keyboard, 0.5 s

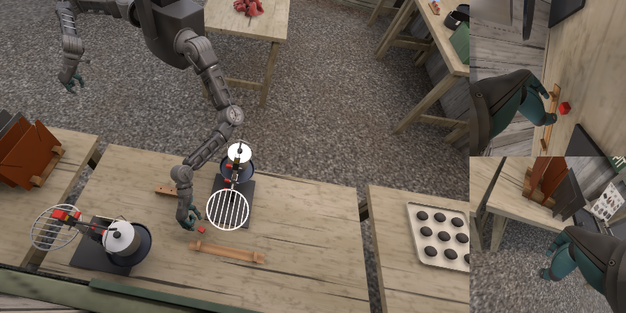R -748 897 948, -1 99 16, -61 12 -78, 19, tips 15 23 124, 15 70 126, 6 43 74, -10 40 66. L -99 1000 299, 59 74 -32, 48 0 88, 23, tips 15 -20 124, 15 -73 125, 6 -43 74, -10 -40 66. Base. Camera 1063, 6 84 54, 100 -7 0

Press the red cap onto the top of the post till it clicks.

R> x1 L> d3 f15 s2
